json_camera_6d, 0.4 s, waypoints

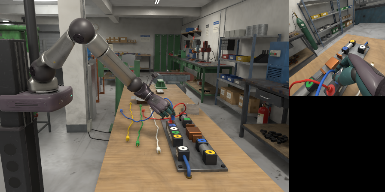R 139 85 1105, 61 59 53, 47 28 -84, 0, tips 15 35 125, 16 55 126, 6 44 66, -10 42 59, -22 40 54. Base. Camera 450, 1 -97 -22
{"arm": {"position": [0.139, 0.085, 1.105], "rotation": [0.643, -0.758, 0.109, 0.468, 0.277, -0.839], "gripper": 0.000, "thumb": [0.015, 0.035, 0.125], "index": [0.016, 0.055, 0.126], "middle": [0.006, 0.044, 0.066], "ring": [-0.010, 0.042, 0.059], "little": [-0.022, 0.040, 0.054]}, "base": [0.000, 0.000, 0.000]}

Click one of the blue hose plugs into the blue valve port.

{"arm": {"position": [0.139, 0.085, 1.105], "rotation": [0.644, -0.757, 0.110, 0.468, 0.276, -0.840], "gripper": 0.000, "thumb": [0.016, 0.042, 0.123], "index": [0.017, 0.048, 0.123], "middle": [0.006, 0.044, 0.066], "ring": [-0.010, 0.042, 0.059], "little": [-0.021, 0.040, 0.054]}, "base": [0.000, 0.000, 0.000]}
